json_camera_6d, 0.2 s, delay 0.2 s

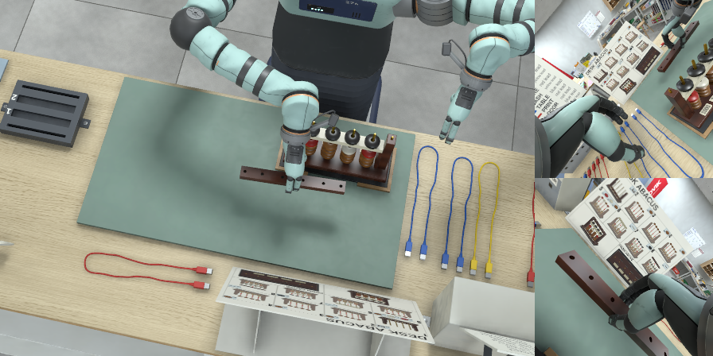R 60 3 1757, -3 41 91, -15 90 -41, 21, tips 13 23 105, 17 56 105, 4 56 105. L 390 -115 1696, -4 40 92, 35 -85 39, 49, tips 13 -9 105, 18 -70 105, 3 -70 106. Base. Camera 2583, 3 -40 -92
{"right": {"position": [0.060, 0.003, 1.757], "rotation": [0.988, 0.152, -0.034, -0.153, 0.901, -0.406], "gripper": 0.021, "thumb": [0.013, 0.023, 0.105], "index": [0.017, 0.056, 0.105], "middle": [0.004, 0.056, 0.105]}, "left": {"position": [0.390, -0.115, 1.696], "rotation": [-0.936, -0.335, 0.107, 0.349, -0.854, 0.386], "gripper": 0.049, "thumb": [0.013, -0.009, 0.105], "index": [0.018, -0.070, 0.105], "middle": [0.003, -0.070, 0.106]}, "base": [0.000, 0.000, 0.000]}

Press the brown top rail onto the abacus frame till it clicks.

{"right": {"position": [0.116, -0.064, 1.723], "rotation": [0.983, 0.178, -0.047, -0.182, 0.900, -0.397], "gripper": 0.006, "thumb": [0.014, 0.040, 0.100], "index": [0.017, 0.046, 0.102], "middle": [0.004, 0.049, 0.102]}, "left": {"position": [0.389, -0.114, 1.696], "rotation": [-0.936, -0.333, 0.110, 0.349, -0.854, 0.384], "gripper": 0.049, "thumb": [0.013, -0.009, 0.105], "index": [0.018, -0.070, 0.105], "middle": [0.003, -0.070, 0.106]}, "base": [0.000, 0.000, 0.000]}
